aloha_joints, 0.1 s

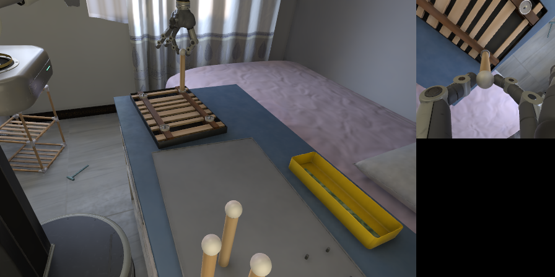R joints -37 63 12 45 -37 86 -118, 616 500 1022, 0 0 -100, -76 65 0, 27, tips 0 -27 176, 30 116 164, 0 23 178, -30 111 168. Torso joints 853. Base. Camera 406 -676 1366, 25 78 -57, 96 -25 7
[-0.647, 1.100, 0.217, 0.794, -0.641, 1.503, -2.061, 0.17, 0.000, -0.027, 0.176, 0.030, 0.116, 0.164, 0.000, 0.023, 0.178, -0.030, 0.111, 0.168, 0.853, 0.000, 0.000, 0.000]

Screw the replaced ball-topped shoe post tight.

[-0.672, 1.091, 0.154, 0.799, -0.579, 1.497, -1.652, 0.08, 0.000, -0.017, 0.172, 0.030, 0.108, 0.170, 0.000, 0.005, 0.172, -0.030, 0.110, 0.169, 0.853, 0.000, 0.000, 0.000]
